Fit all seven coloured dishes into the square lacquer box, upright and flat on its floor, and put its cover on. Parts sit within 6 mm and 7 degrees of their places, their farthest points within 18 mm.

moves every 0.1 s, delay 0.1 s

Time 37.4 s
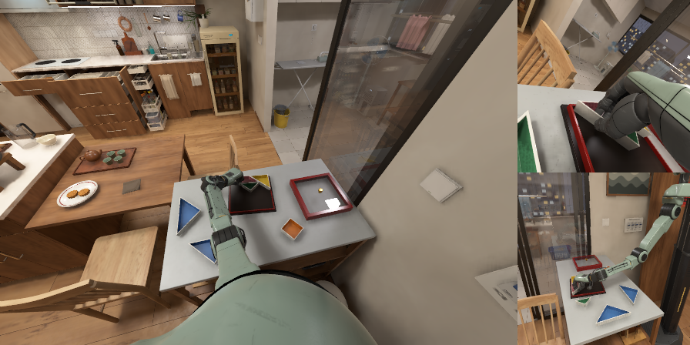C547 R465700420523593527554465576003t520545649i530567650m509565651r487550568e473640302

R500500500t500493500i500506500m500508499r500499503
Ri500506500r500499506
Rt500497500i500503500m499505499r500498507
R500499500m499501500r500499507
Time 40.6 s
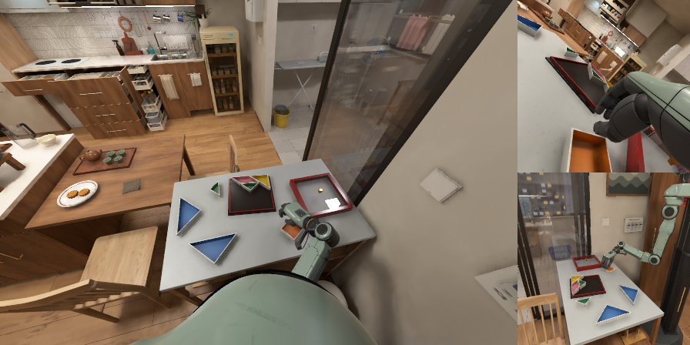C547 R534692352481593531447464577015t520539649i530572650m508573650r487548579e511665251

R529501473498485500500
R522501479497488500500
R515501486497492500500
R508501492498495500500
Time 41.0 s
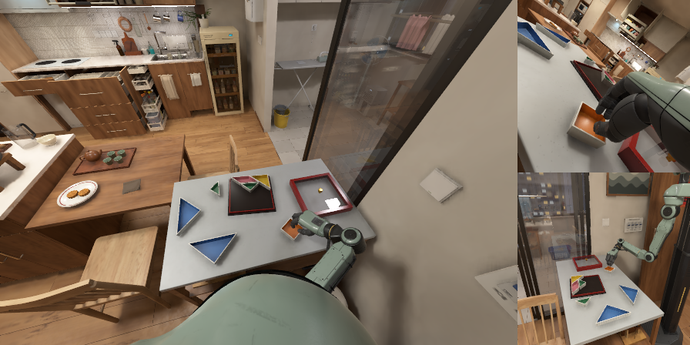C547 R546693340475593526433464565015t520539649i530572650m508573650r487548579e519663255

R504500497
R501500499
hold
hold
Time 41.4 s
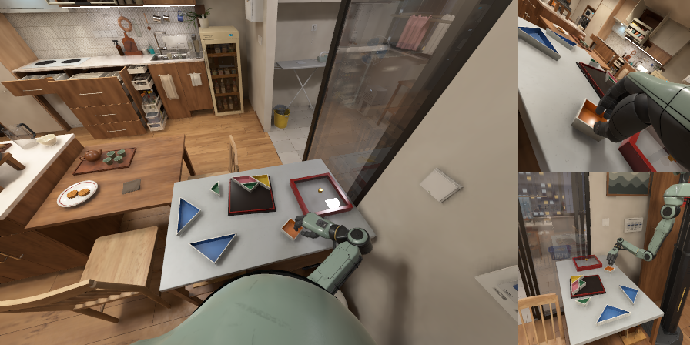C547 R547693339474594524431465563015t520539649i530572650m508573650r487548579e521663256

R499506501
R498512501499500500500
R498516501
R499517500
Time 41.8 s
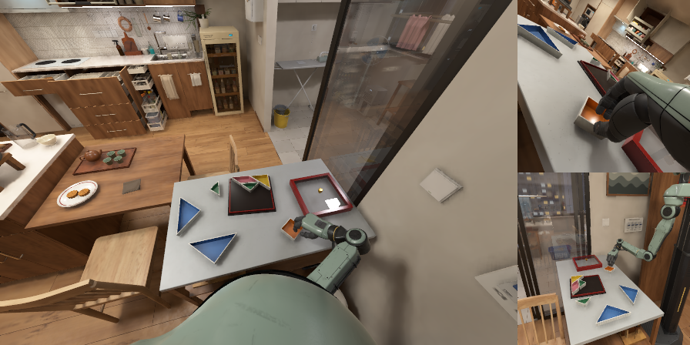C547 R547697339474594523431465564015t520539649i530572650m508573650r487548579e520663256

R500515500
R500511500t500502500i500498500m500498500
R500506499t500505500i500495500m500495500
R500503499t500505500i500495500m500495500
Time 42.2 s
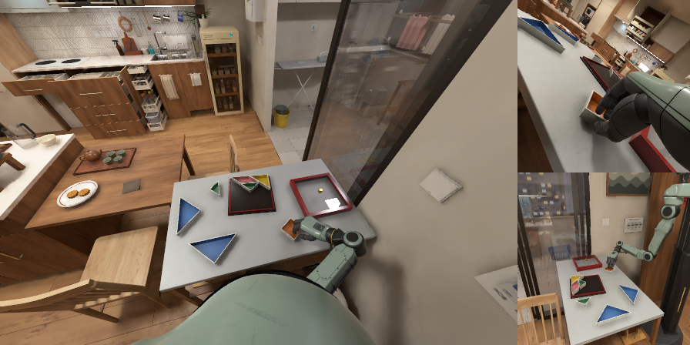C547 R547702339474594523431465564011t520541649i530570650m508571650r487548579e520663256

R500501500t499505500i500495500m500494500
Rt499505500i500495500m500494500
Rt499500500i500495500m500494500
Rt501506498i500497499m500498498
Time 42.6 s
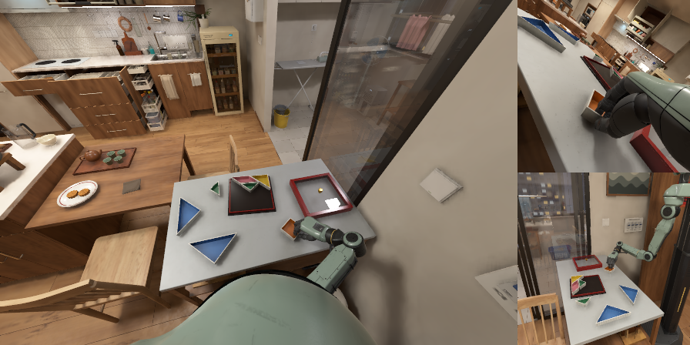C547 R547702339474594523431465564002t519544649i531565651m508565651r487548579e520663256

Rt502515494i499495497m499495496r500500497
Rt503524490i498492495m499492494r500500496
Ri498491496m499491495
Rt502520492i497489496m499490495r500500497
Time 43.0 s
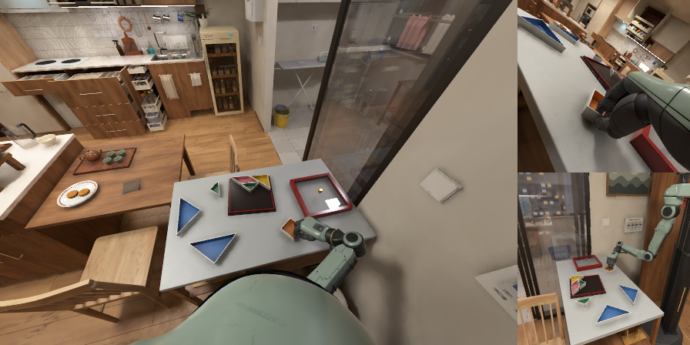C547 R547702339474594523431465564000t520548648i531565649m508565649r487548576e520663255

Rr500500497
R500495500r500500497
R500489500r500501497
R500481500r500501497
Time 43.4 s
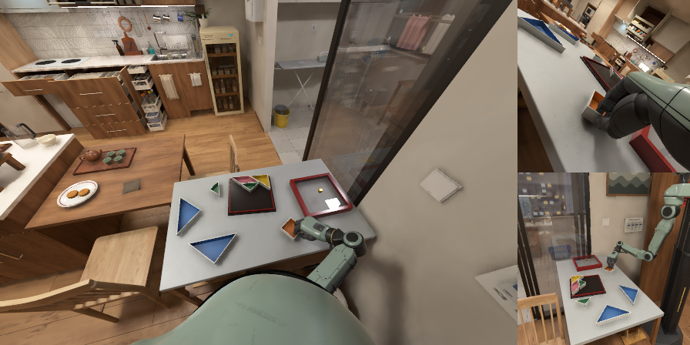C547 R547700339474594523431466564000t519548648i530565650m507565649r487549572e520663255

R499474501
R497471505r500501497
R493473511
R486483522500499500500
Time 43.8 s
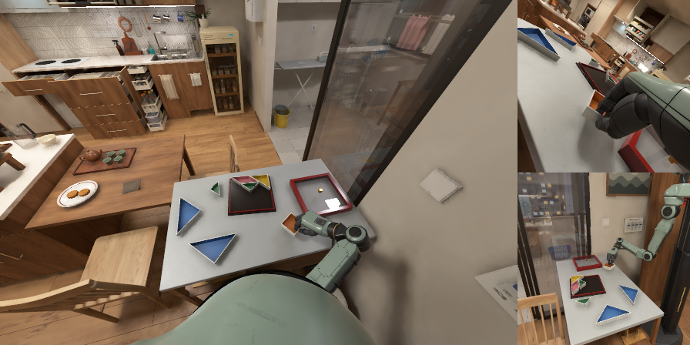C547 R545689341475594523431466564000t519548648i530565650m507565649r487550568e521662257

R479494531r500502499
R474500539500499501500
R471500544501498501500
R470500546
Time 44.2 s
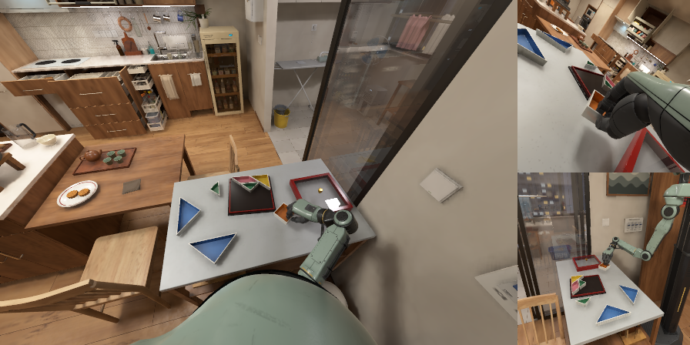C547 R534687357474594522430466562000t519548648i530565650m507565649r487552567e521661265

R469500546501499500500
R469501546501499500500
R470502546501499500500
R470502546501499500500
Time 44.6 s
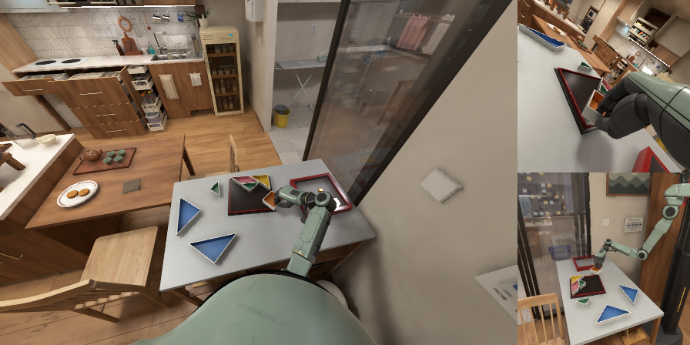C547 R521688378473594521428466561000t519548648i530565650m507565649r487552567e521657276

R471500545501499500500
R475501538
R480502530
R487504519501500500500
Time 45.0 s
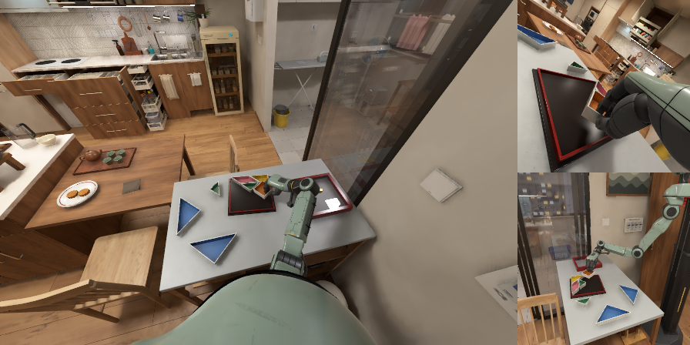C547 R510689394473594521427466560000t519548648i530565650m507565649r487552567e519651288

R493505511
R497503505
R499501501
R500500500501500500500
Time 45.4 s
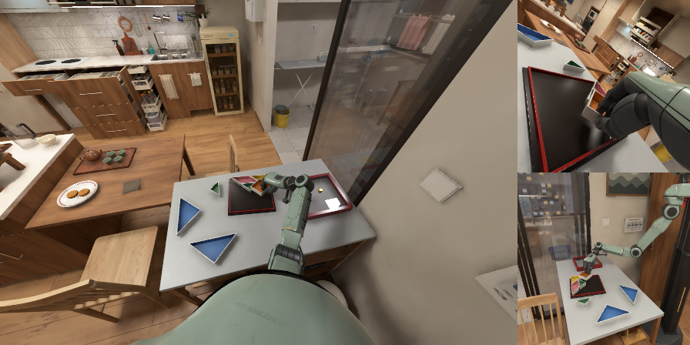C547 R507690397473594521427466559000t519548648i530565650m507565649r487552567e519650291

hold
R501501500501500501500
R502504499502499503500
R503508499502498504500
R502511500
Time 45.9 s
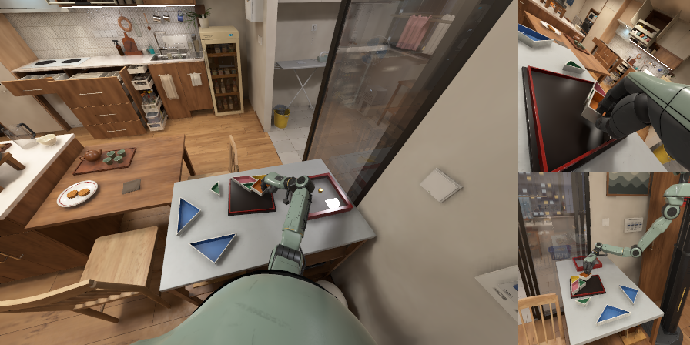C547 R508691397471593523427463558000t519548648i530565650m507565649r487552567e520650291

R501513501501499501500
R500514501t502519493i498488495
R500514501500500500500
R500511501
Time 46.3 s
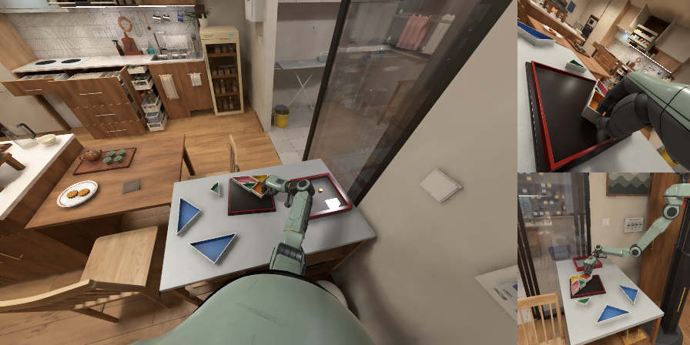C547 R508697398469592523427461556000t519547648i530565650m507565649r487552567e521649292

R500508502t501515495i498491497m500493497
R500505502t500505498i499497499m500498499
R500503501t500500499i500501500m500501500
Rt500499500
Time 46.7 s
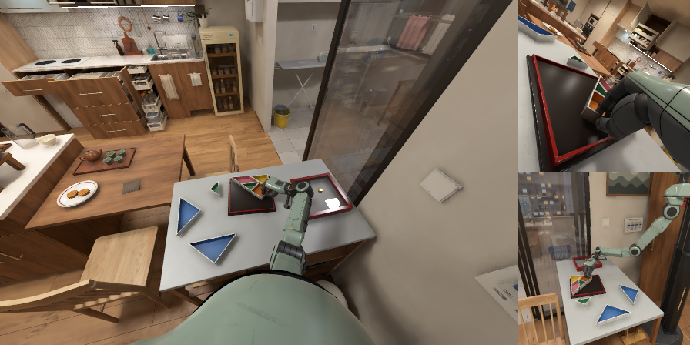C547 R508701399469592523427461557000t519546648i530565650m507566650r487552567e521648293

Ri500501500
Rt500499500i500501500m500501500
Rt500497500i500503500m500503500
Rt500494500i500506500m500506500r500498503
Rr500497507
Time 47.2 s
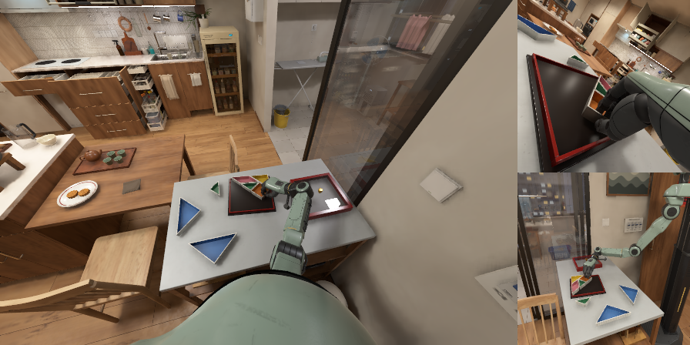C547 R508701399469592523427461557008t519542648i530569650m507570650r487551568e521649293

R500499500t501498501r500497508
R500495499m501501500r500499507
R500489499r500500505
R501481500
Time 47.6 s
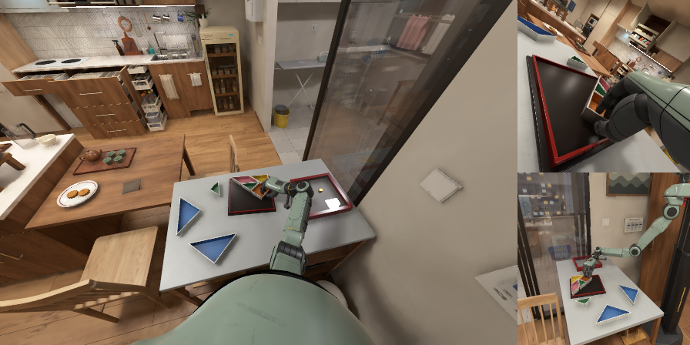C547 R508699398469592523427461557014t520540649i530573650m508573650r487549578e521649292

R500476500r500500502
R496482500500502500500t500499500
R492491501499504500500
R484497501499508500500
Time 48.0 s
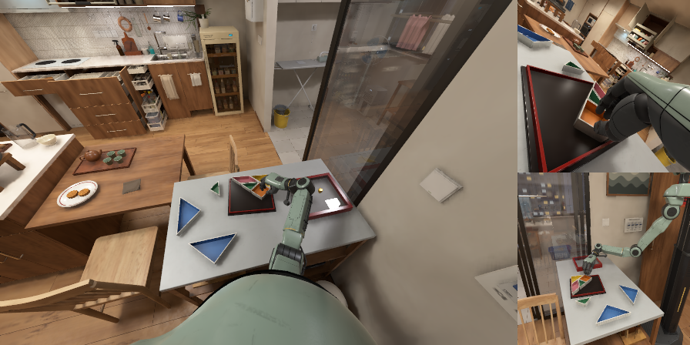C547 R507691399470592524429462559014t520540649i530573650m508573650r487549579e519650291

R476499501500512499500
R470500501500515499500
R467499501499517499500
R466500501499518499500
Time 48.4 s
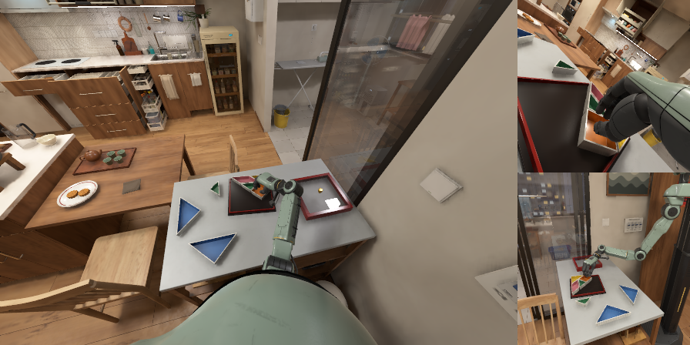C547 R495691399477593528443464574015t519539649i530573650m508573650r487549580e510657281

R466500502500518500500
R466500502500518500500
R466500501500518499500
R466499501500517499500
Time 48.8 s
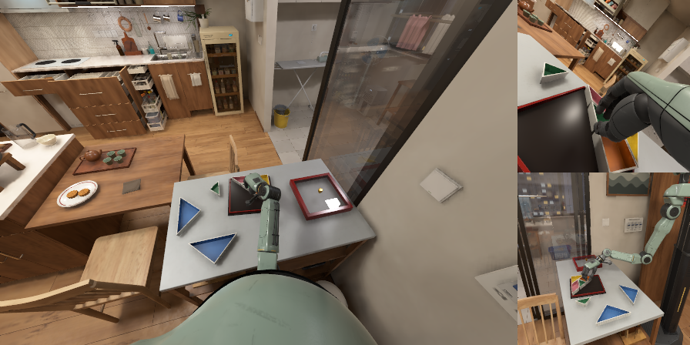C547 R480691400486594532465465587015t519539649i530573650m508573650r487549580e501661272

R467499501499516500500
R468499502499516500500
R468501502499517500500
R468503502499517500500
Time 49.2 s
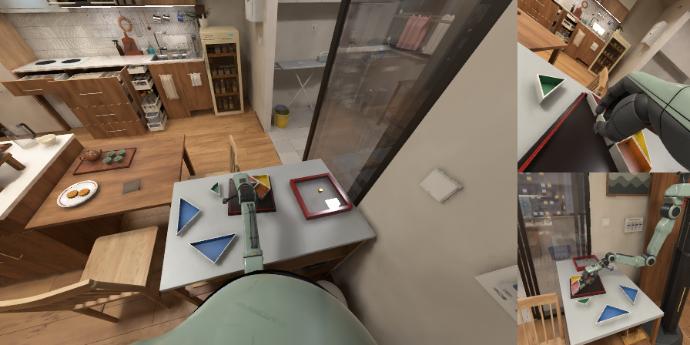C547 R466691401494594533488467593015t519539649i530573650m508573650r487549580e494661271

R468505503499517500500
R468504503499517500500
R467503503499517500500
R466501503499518500500
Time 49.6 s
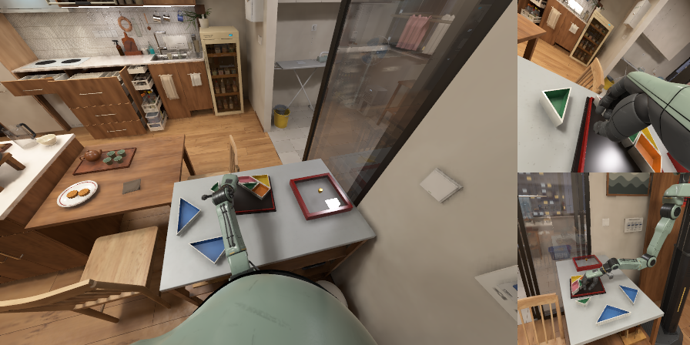C547 R452693402503595532512468594015t519539649i530573650m508573650r487549580e485658276

R466500503499518500500
R466499503498518500500
R466499503498518500500
R470499502499516500500
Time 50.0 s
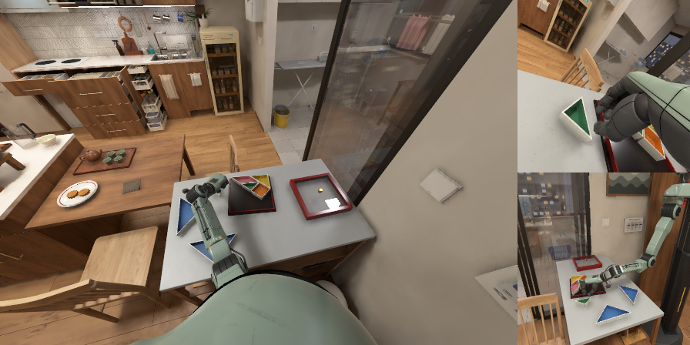C547 R438693403511595528538470588015t519539649i530573650m508573650r487549580e470650286

R476499501499513500500
R483499501499509500500
R489498501500505500500
R495499500500503501500
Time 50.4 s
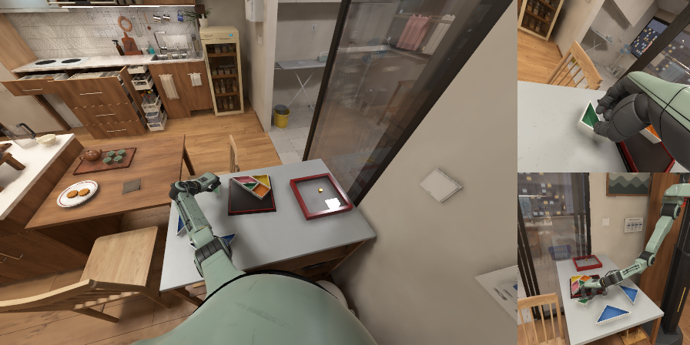C547 R430693403515596525550471581015t519539649i530573650m508573650r487549580e461642293

hold
hold
R500501500
R501506501499499499500
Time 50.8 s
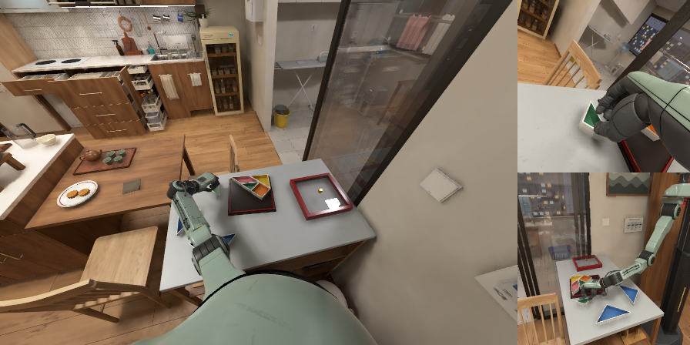C547 R429693403514596525551471581015t519539649i530573650m508573650r487549580e460641293

R501512501
R501517500499500499500
R501518499
R500514500
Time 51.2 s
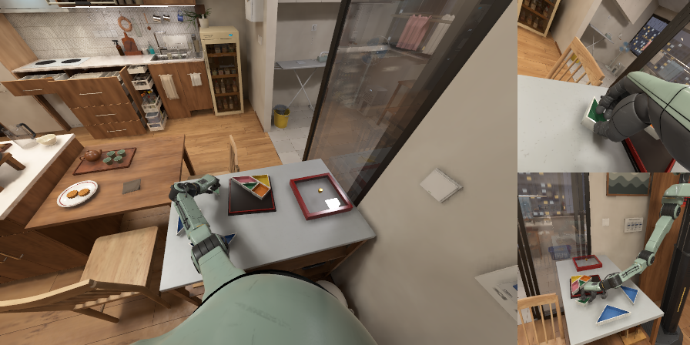C547 R430699403516596524551471581015t519539649i530573650m508573650r487549580e460640294

R500510500t500503500i500498500m500498500
R500506500t500506500i500495500m500495500
R500503500t500506500i500495500
Rt500506500i500494500m500495500
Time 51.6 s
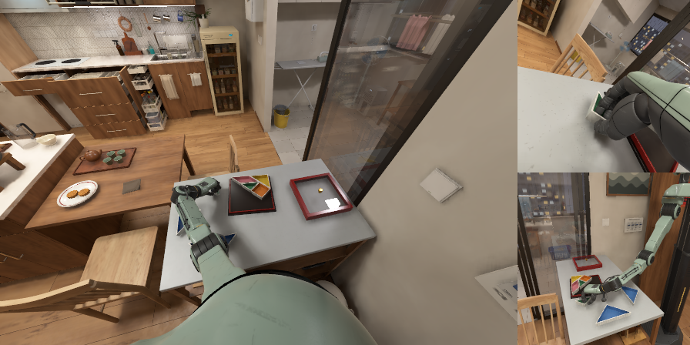C547 R430702404516596524551471581006t520544649i530569650m508569650r487549580e459639295

Rt500506500i500494500m500495500
Rt500505500i500494500m500495500
Rt500505498i500497499m500498499
Rt501513495i498494497m499496497r500500497
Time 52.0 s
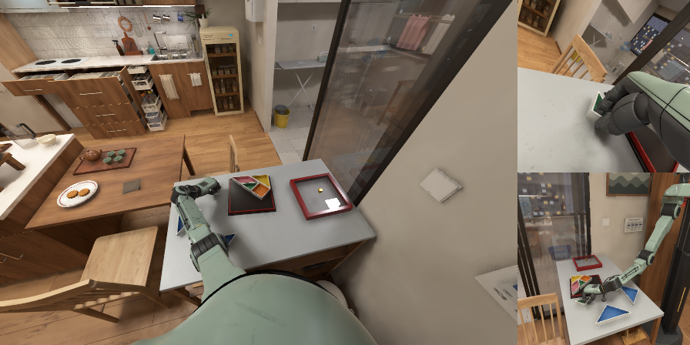C547 R430702404516596524551471581000t519546650i531565651m509566651r487549580e459639295

Rt502521491i498491495m499492495r500500496
Rt502522491m499491495
Ri498490496m499490495r500500497
Rr500500497
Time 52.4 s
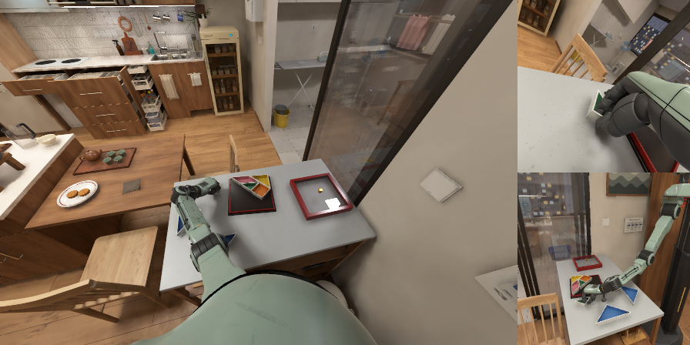C547 R430702403516596524551471581000t519548648i531565650m508566650r487549575e459639295

Rt503520492r500500497
R500497500r500501497
R500493500r500501497
R500485500
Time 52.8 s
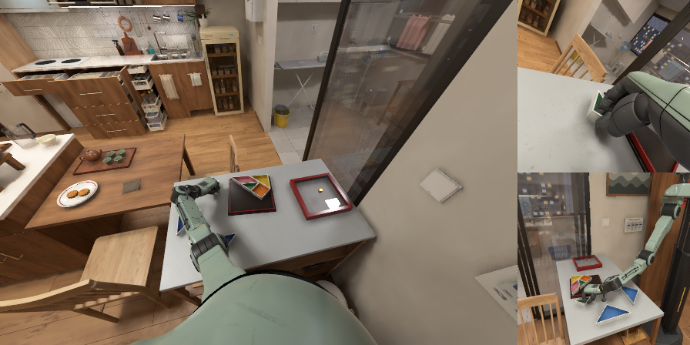C547 R430701403516596524551471581000t519548648i531565650m508566650r487550571e459640294

R500477500i497489496r500501497
R503473499
R509473498
R519480496500501500500r500501499
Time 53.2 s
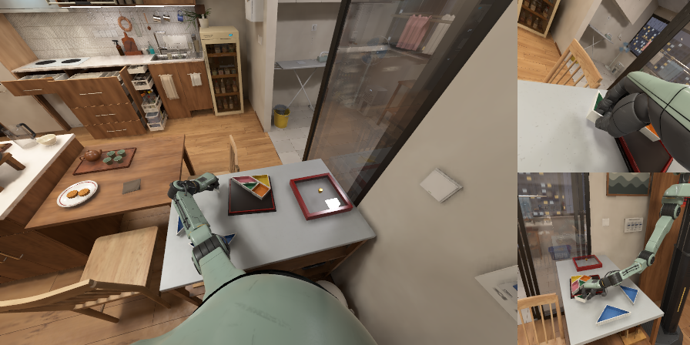C547 R431690403516596524551471581000t519548648i530565650m508566649r487551568e462642293

R530490493
R540498490500502500500
R548500489500503500500
R551500488
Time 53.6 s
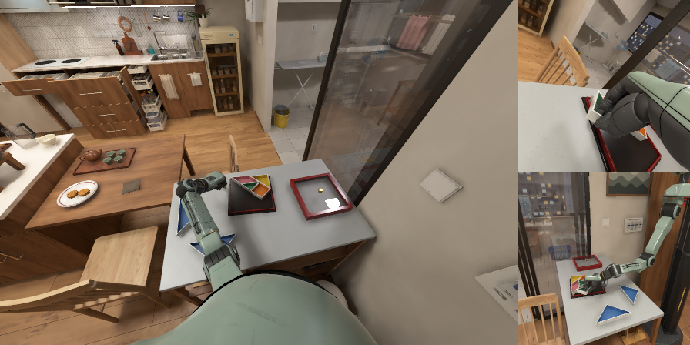C547 R448688399516596523553472580000t519548648i530565650m508566649r487551568e471650286

R552500487500502499500
R552500487500503499500
R552500488500503500500
R553500488500503500500
